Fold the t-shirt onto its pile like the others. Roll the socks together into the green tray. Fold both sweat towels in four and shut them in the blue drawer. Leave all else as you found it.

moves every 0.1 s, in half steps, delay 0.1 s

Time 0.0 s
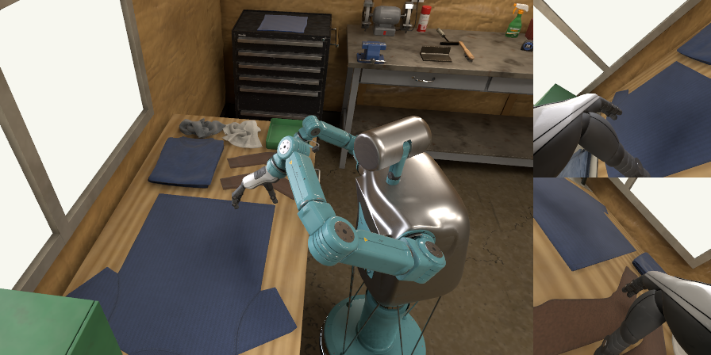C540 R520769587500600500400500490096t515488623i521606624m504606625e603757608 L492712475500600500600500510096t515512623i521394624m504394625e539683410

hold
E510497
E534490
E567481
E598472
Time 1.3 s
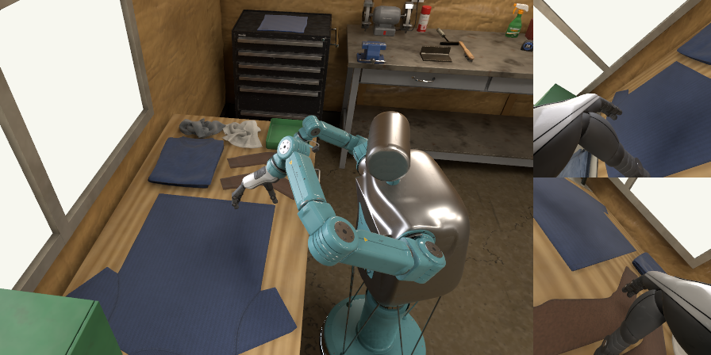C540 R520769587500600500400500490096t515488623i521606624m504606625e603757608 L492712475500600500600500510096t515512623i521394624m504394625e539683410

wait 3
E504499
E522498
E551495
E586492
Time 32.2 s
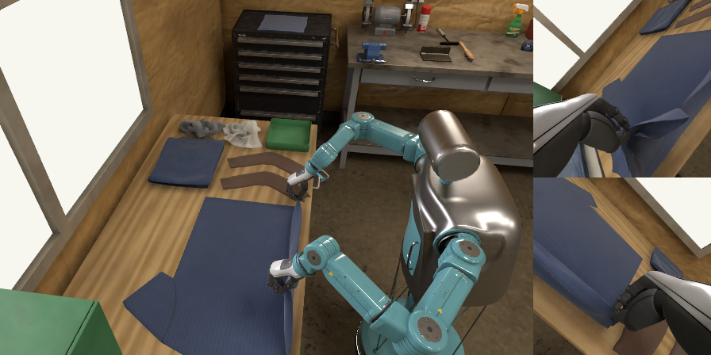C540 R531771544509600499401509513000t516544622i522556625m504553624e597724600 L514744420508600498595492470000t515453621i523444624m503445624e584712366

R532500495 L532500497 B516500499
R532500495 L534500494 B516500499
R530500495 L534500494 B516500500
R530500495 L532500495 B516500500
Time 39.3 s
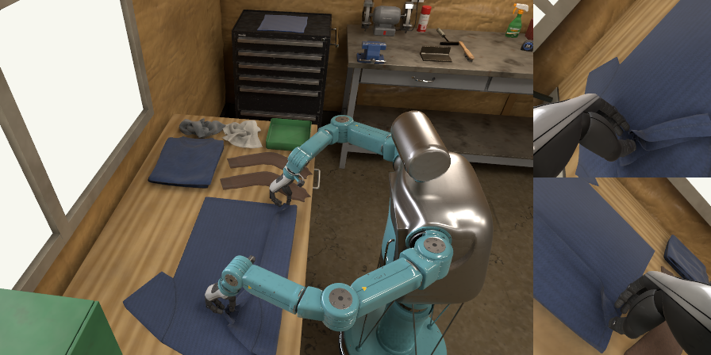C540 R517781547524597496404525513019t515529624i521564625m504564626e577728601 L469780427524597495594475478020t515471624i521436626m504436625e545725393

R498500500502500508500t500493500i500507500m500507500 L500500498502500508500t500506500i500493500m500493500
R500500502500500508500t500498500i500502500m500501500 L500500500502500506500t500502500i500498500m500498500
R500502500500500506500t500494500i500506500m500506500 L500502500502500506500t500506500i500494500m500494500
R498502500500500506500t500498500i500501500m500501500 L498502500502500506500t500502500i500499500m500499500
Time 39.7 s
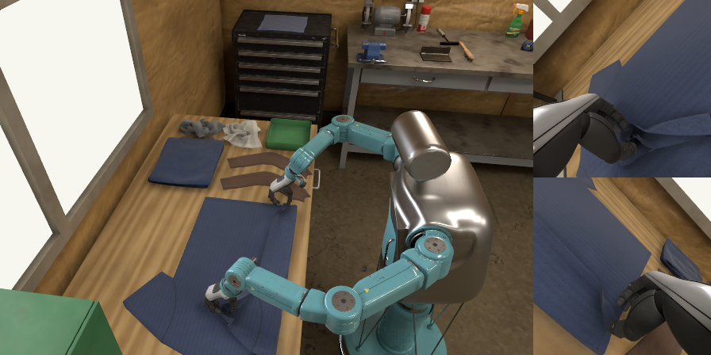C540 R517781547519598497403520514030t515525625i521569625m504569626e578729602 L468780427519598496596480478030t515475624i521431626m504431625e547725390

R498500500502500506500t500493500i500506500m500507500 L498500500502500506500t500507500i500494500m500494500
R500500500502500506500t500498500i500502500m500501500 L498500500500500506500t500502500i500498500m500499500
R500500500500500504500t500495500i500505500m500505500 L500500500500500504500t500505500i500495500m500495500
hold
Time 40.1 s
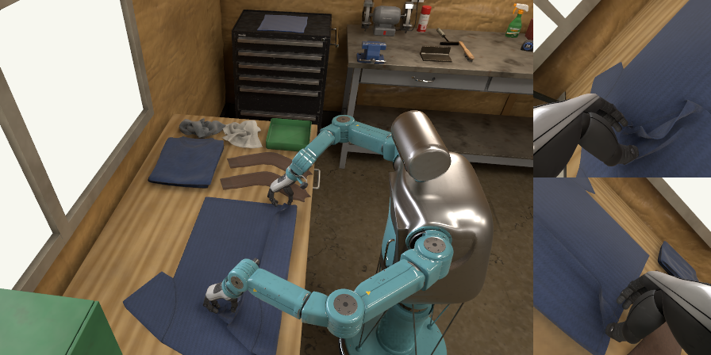C540 R516781547515599498402515514039t515520625i521574625m504574626e579729603 L468780427515599497596485478039t515480624i521426626m504426625e548725388

hold
hold
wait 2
R496502500500500504500 L496500500502500504500
R492502502502500508500 L490500502502500508500
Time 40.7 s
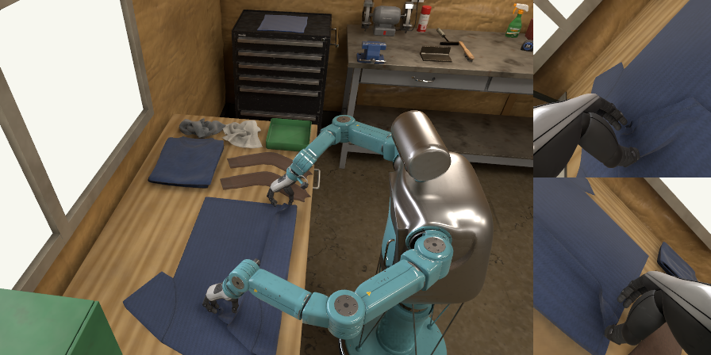C540 R516781547514599498402515514045t514517624i521577625m504577626e579729603 L468780427514599497596485478045t515483624i521423626m504423625e548726388

R486506504502500512500 L482500502502500512500
R478506504502500516500e500500500 L476500506502500514500
R470508506502500516500 L472500506504500516500
R464506508502500514500 L468500506504498514500
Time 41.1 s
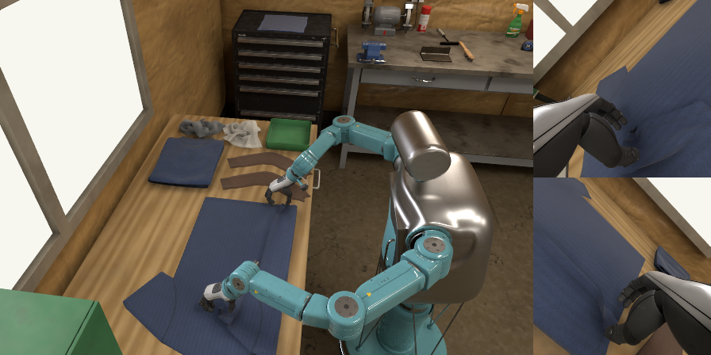C540 R513782548506600499401506514045t514517624i521577625m504577626e580730603 L464780427507600498597493478045t515483624i521423626m504423625e548727388

R460504508502500508500 L468498504502496510500
R456502508 L470498506500496504500
R456500508 L472496506500492500500
R460500508t501500500 L474492506500488500500m500501500
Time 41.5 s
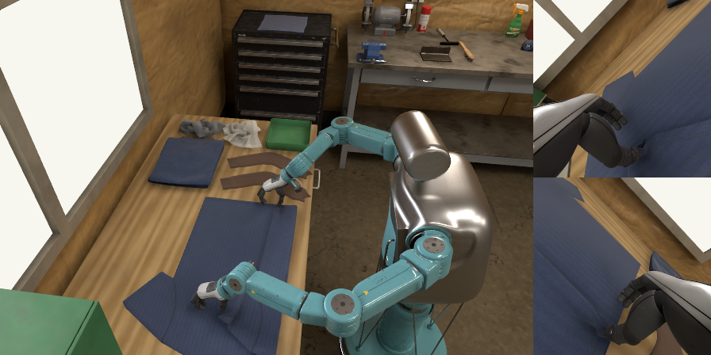C540 R505783549500600500401500514045t514517624i521577625m504577626e578731601 L458780429500600500598500479045t515483624i521423626m504423625e546728391

R470496508 L478488506500488502500
R480492506t500503500i500497500m500497499 L480488506500488500500t500497500i500503500m500503500
R488482504t500505499i500498500m500498499 L482482504500488500500t500493499i500504499m500502499
R492474502t501513498i500493499m500496499 L484476504500488500500t500498500i500503500m500502500
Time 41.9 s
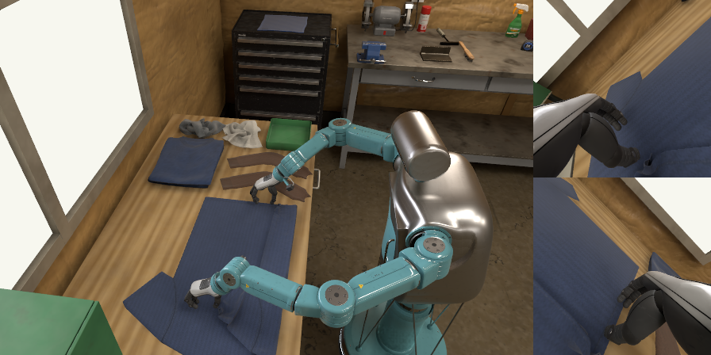C540 R498782551500600500401500514044t515517624i521576625m504576626e575731599 L453778430500600500599500488044t515483624i521424626m504424625e543727397

R494466502t500503500i500496500m500496500 L488474504500490500500t500496500i500503500m500502500
R496466502t500507499i500494499m500497500 L492476504500492500500t501486497i500510498m500505499
R498474500t499498501i500500501m500499501 L494482502498494502500t500498500i500503500m500503500
R500482500t500504500i500497500m500499500 L498488500t501491498i500507499m500504499
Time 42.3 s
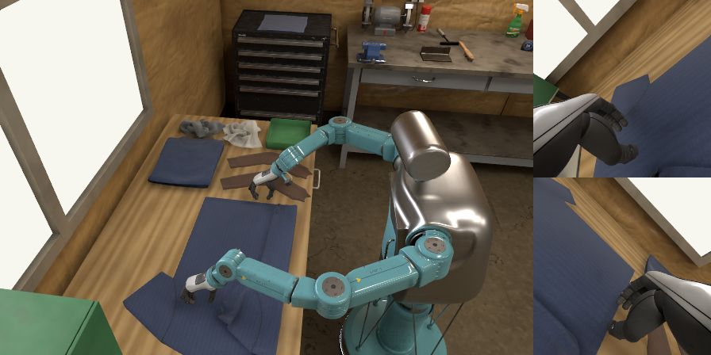C540 R497776551500600500401500514031t515525624i521570625m504572625e575728599 L450773431500600501600500495032t515475624i521430625m504428625e542724401

Rt501514497i500491498m500494499 L500494500500498500500t500506502i500497501m500500501
Rt500498500i500501500m500499500 L500498500
Ri500504501
hold
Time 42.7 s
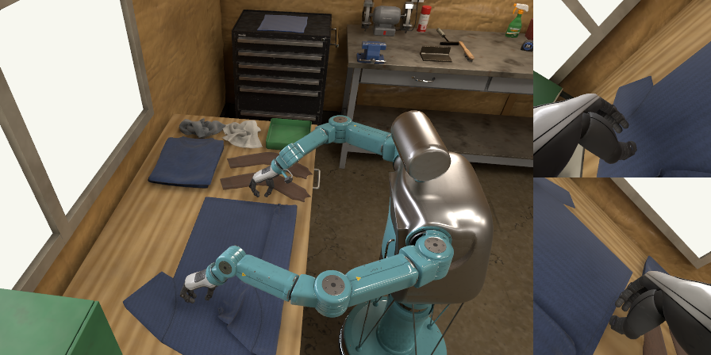C540 R497774551500600500401500514018t516533623i521564624m504568625e575727599 L450771431499600500600501497029t516475624i521432625m504430625e541723401

hold
B503500500
B512500500
B525500500
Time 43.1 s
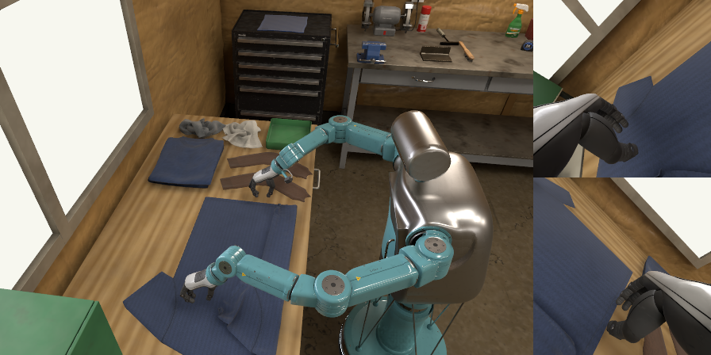C540 R496774552500600500401500514031t515524624i521570626m504570625e574727599 L449771431499600500600501497032t515477625i521430625m504429625e541723401

B539501501
B550501501
B557501501
B560500501
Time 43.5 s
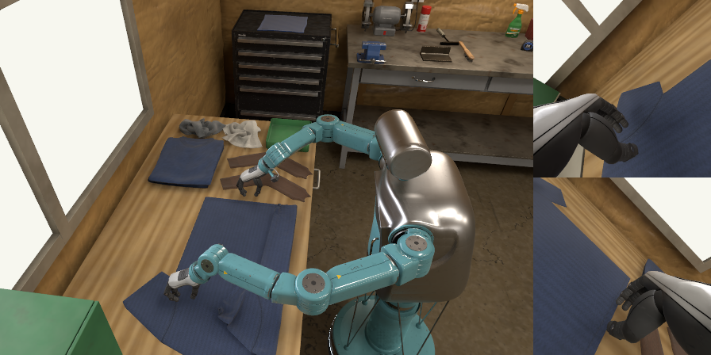C540 R481774553500600500401500514032t515524624i521570626m504570625e559727601 L434771432499600500600501497032t515477625i521430625m504429625e526724403

B561500501
B560501501
B555501501
B546501501
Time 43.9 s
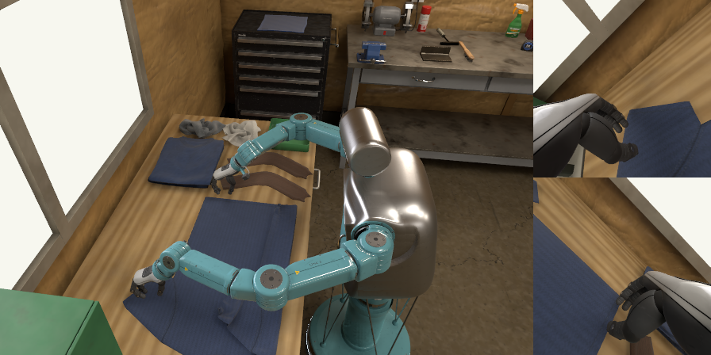C540 R454774556500600500401500513032t515524624i521570626m504570625e532727604 L408771435499600500600501498032t515477625i521430625m504429625e500724406

B535500501
B523500500
hold
hold
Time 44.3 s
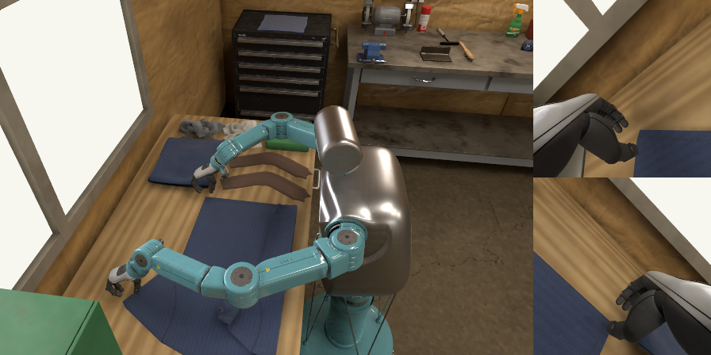C540 R438774558500600500401500513032t515524624i521570626m504570625e516727605 L392771437500600500600500498032t515477625i521430625m504429625e484723408

hold
hold
hold
hold
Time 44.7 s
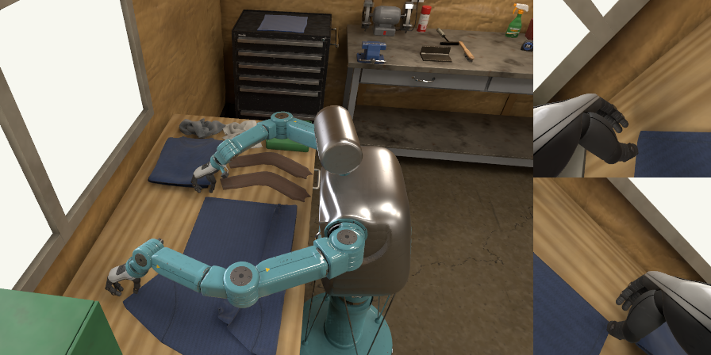C540 R438774558500600500401500513032t515524624i521570626m504570625e516727605 L392771437499600500600501498032t515477625i521430625m504429625e484723408

hold
hold
hold
R506506500i500499500m500499500 L502510504t500499500m500501500
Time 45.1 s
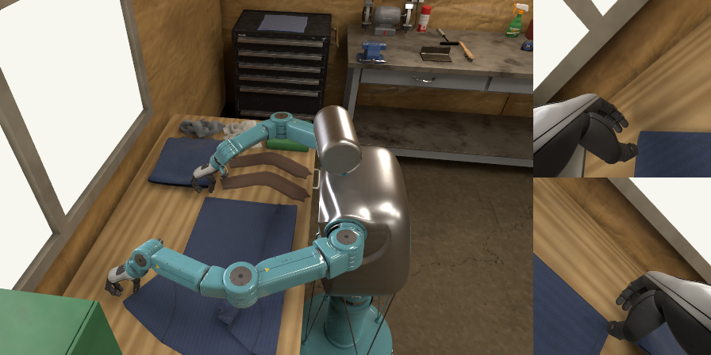C540 R438774558500600500401500513032t515524624i521570626m504570625e516727606 L392771437499600500600501498032t515477625i521430625m504429625e484724408

R514514502t500501501i500498500m500498500 L506520506500498500500t500498500i500502500m500502500
R522528504500502500500t500505499i500496499 L508536510t500494499
R524538504t500501500i500499500 L508548510500496498500t500499500i500501500
R518542502 L508552508
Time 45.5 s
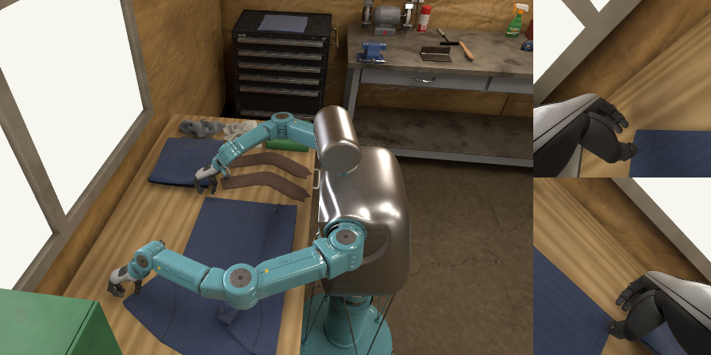C540 R440777558500600500401500514029t515525624i521568625m504569625e517729607 L393775438499600500600501499029t516475625i521432625m504431625e484725408

R510538500 L504544504
R504528500 L502530502
R500516500 L500518500
hold
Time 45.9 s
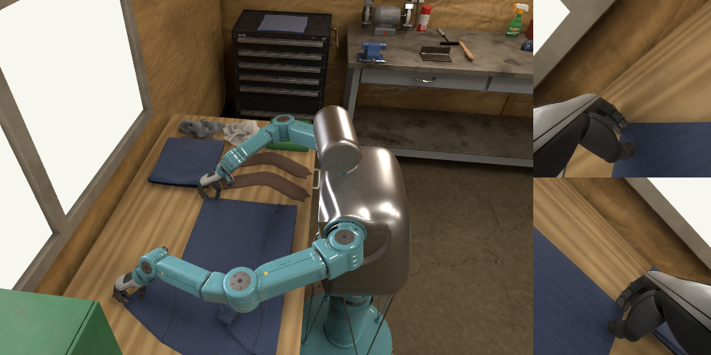C540 R443784558500600500401500514028t515525624i521568626m504569625e519732608 L394784439500600500600500500028t515475625i521432625m504431625e484730408

R500502500
hold
hold
R500502500 L500502500
R500504500 L500504500
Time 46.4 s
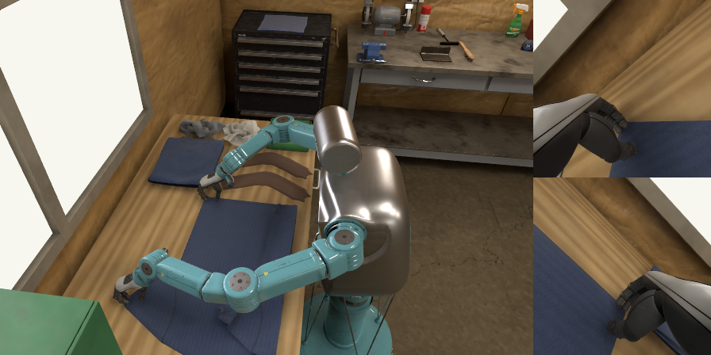C540 R443785558500600500401500514028t515525624i521568626m504569625e519733608 L394785439500600500600500500028t515475625i521432625m504431625e484730409

R500506500 L500506500
R500508500 L500508500
R500508500 L500508500
R500508500 L500508500
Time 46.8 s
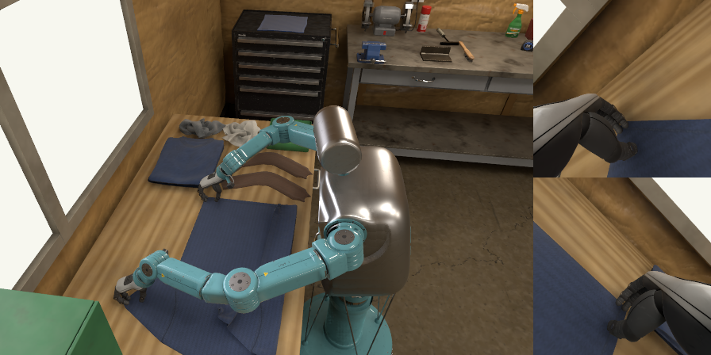C540 R443787558500600500401500514028t515525624i521568626m504568625e519733608 L394787439500600500600500500028t515475625i521432625m504431625e484731409

R500508500 L500508500
hold
R500508500i500499500 L500508500t500496499i500501500m500501500
Rt501508499i500494499m500497500 Lt500490498i500505499m500503499
Rt502515496i500489497m500495498 Lt501484496i500509498m500505499
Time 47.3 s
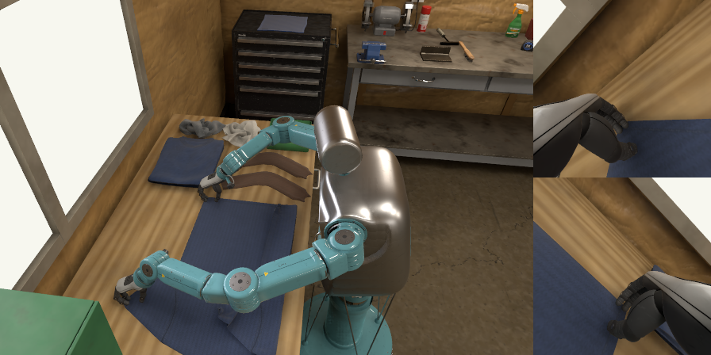C540 R443787558499600500401499514028t515525624i521568626m504568625e519734607 L394787439500600500600500500028t515475625i521432625m504431625e484731409

Rt502520494i499486496m500493498 L500508500t501485496i500510498m500505499
R500508500t501516495m500494498 L500508500t502485495i499509497m500506498
Ri500494498 Lt501491497i499506498m500504499
Rt500505499i500496499m500498500 Lt500498500i500502500m500502500
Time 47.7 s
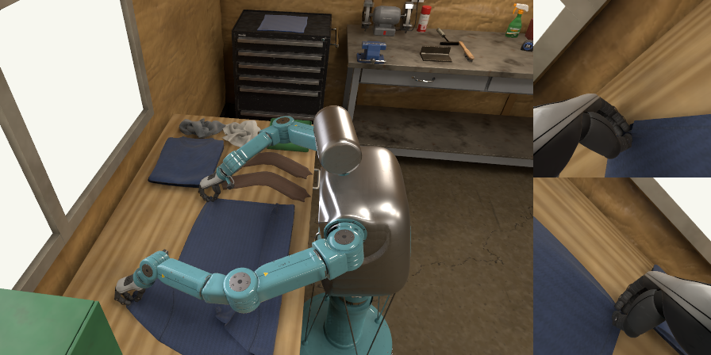C540 R443787558500600500401500514003t517541620i520557623m504561623e519734607 L394787439500600500600500500003t516458620i521442623m504438624e484731409

R500506500t500502500i500497500m500499501 L500506500t500503502i500499501m500499501
Rt500498501i500499500m500500501 L500508500t499505502i500498501
R500508500t499497502i500500501 Lt499505502i500498501m500499501
Rt499496502i500501501m500501501 Lt499505502i500497502
Rt499495502i500502502m500501502 L502510500t499505502i500496502m500499502
Ri500503501 Lt500505502
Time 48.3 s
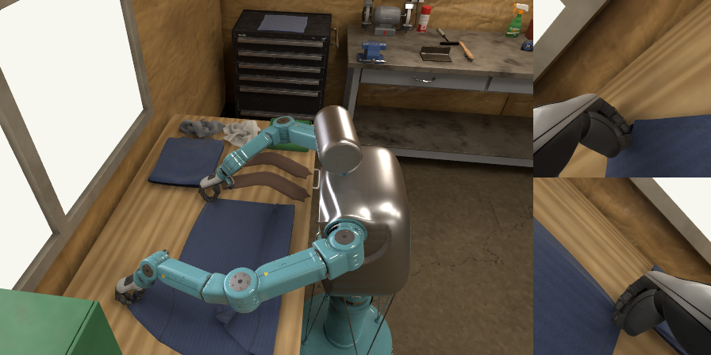C540 R443787558499600500401499514004t516539622i521556624m504560623e519734607 L394787439500600500600500500005t516461622i520443624m504439624e484731409

Rt499494501i500505501m500502501 Lt500506501i501496501m500498501
Rt499495502m500502501 L500510500t500506502m500499501
Ri501504501 Li501497501
Rt500498501i500502501 Lt500503501i500497501m500498501
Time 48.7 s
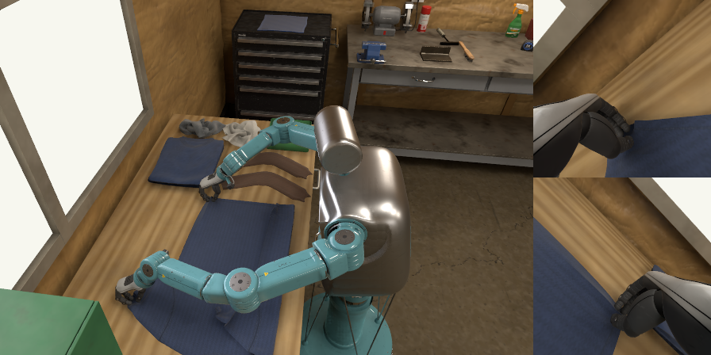C540 R443787558499600500401499514008t516536623i521559624m504559624e519734607 L394787439500600500600500500009t515464623i521441624m504439624e484731409

Rt501506498i500496499m500498500 Lt500495499i500502500m500501500
R502508500t501514495i499490497m500496499 Lt501487496i499507498m500504499
Rt502516494i500489496m500495498 L500510498t502483494i499511497m500506498
Li499509497m500505498
R500508502m500496499 L502508498t502489495i500508497m500504499
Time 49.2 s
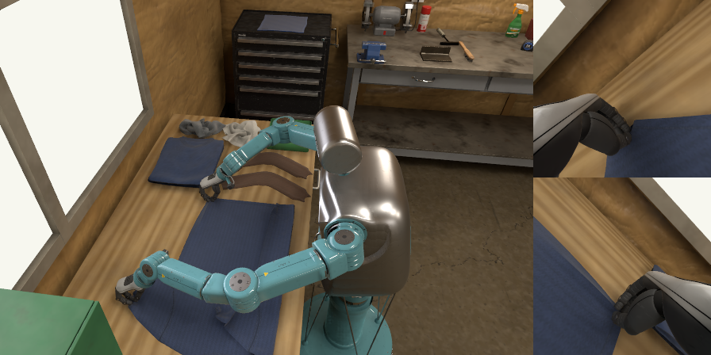C540 R443787558499600500401499514001t516541622i521556624m504558624e519734607 L393787439500600500600500500000t515456621i521444624m504443623e484731409

Li500507497
R500508500t501513495i499491497 Li500508497
Rm501496499
L500510500
Rt501514495 Lt502491497m500502500
Rm500496499
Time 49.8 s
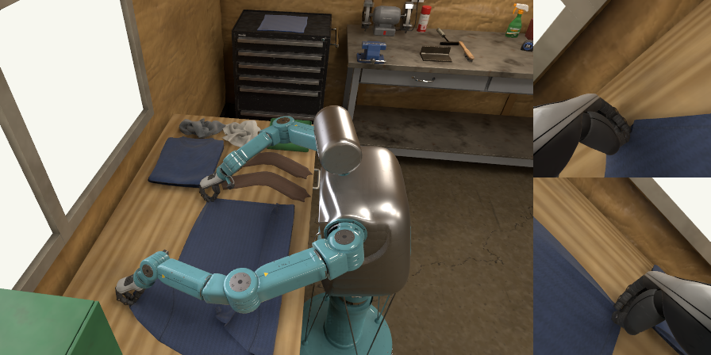C540 R443787558499600500401499514000t516541622i521555624m504557624e519734607 L394787439500600501600500500000t515453620i521445623m504446623e484731409

Ri499490497 Li499508497
Ri499490496m500495498 Lt502490496i499509497m500502499
Rt501515494
Rm500495498
Ri500490496 L502510500m500502499
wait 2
R502508500 L502504500
R502504500 L506494500
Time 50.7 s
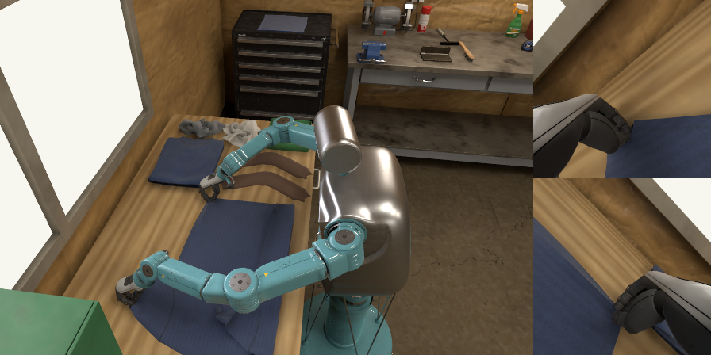C540 R443787558499600500401499514000t516541622i521555624m504556624e519734607 L394787439500600501600500500000t515453621i521446624m504447623e484731409

R504496500 L510476498i499510496
R508488500 L512458498t503490495
R510480500 L516444498
R510478500 L522442498
